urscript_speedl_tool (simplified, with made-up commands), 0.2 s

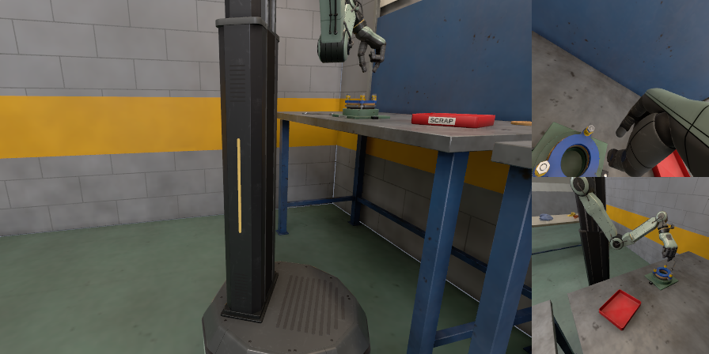R 457 -133 1378, 0 100 -1, 100 0 7, 13, tips 20 33 148, 21 77 150, 8 52 90, -13 48 80. Base. Camera 942, 0 26 97, 100 -1 0

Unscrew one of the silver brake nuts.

speedl(in_tool([0.098, -0.061, -0.016, -0.02, 0.01, -0.10]), a=5)
rq_move(250)
set_thumb([0.000, -0.031, 0.012])
set_index([-0.002, 0.044, 0.009])
set_middle([0.000, -0.001, 0.001])
set_ring([-0.005, 0.000, 0.008])
set_base([0.000, 0.000, 0.00])
